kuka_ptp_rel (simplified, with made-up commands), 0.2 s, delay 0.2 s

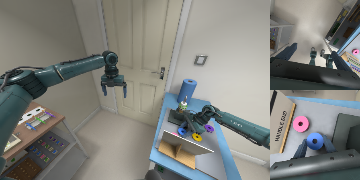R joints 63 47 -81 74 -76 68 -80, 503 -232 29, -7 47 -88, 99 14 -1, 49. L joints 96 38 -87 84 94 -98 47, 524 201 256, 0 0 -100, 0 -100 0, 110. Torso joints 315. Base. Camera 117 15 569, 83 14 -55, 16 -99 0

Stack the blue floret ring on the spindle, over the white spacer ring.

R: PTP_REL {A1 4.42, A2 2.63, A3 -0.27, A4 4.46, A5 0.77, A6 1.03, A7 7.44}
R: GRIP(46.2)
